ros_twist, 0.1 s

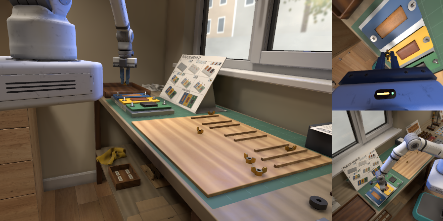R 512 377 118, 0 0 -100, 68 -74 0, 15. Base. Camera -95 -633 270, 64 73 -24, 76 -65 5

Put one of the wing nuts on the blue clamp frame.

twist: {linear: {x: -0.019, y: 0.157, z: -0.019}, angular: {x: 0.07, y: 0.00, z: 0.26}}
gripper: {position: 0.000}
cmd_vel: {linear: {x: 0.000, y: 0.000}, angular: {z: 0.00}}
